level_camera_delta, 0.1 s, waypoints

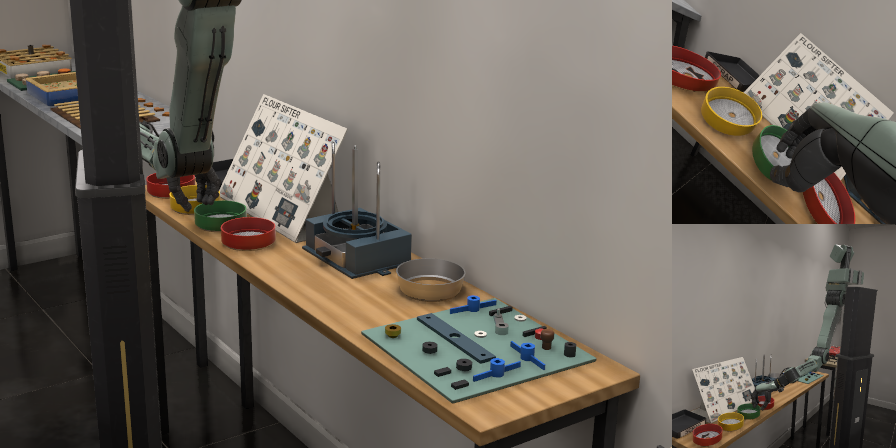R -355 891 2583, 16 97 16, 71 -23 66, 25, tips 20 34 149, 27 78 150, 5 78 150, -16 79 145. Base. Camera 966, 0 35 94, 100 0 0

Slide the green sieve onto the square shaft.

R500525500499500500501t500500500i500500500m500499500r500500500 B500500501
